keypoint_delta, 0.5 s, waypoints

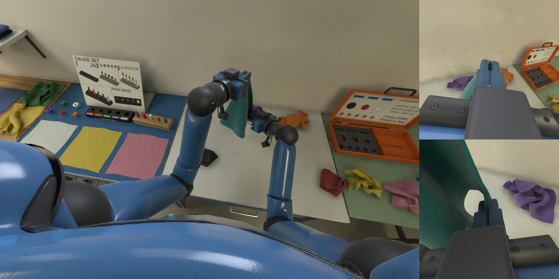R 191 568 489, -38 44 82, 91 0 42, 6. L 121 337 461, 63 21 75, 77 -8 -63, 5. Base. Head 10 58. Camera 1591, 0 85 53, 100 0 0

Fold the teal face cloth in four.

R500453501503501501495501497 L499453501504500497497500502 B500500500 E501500
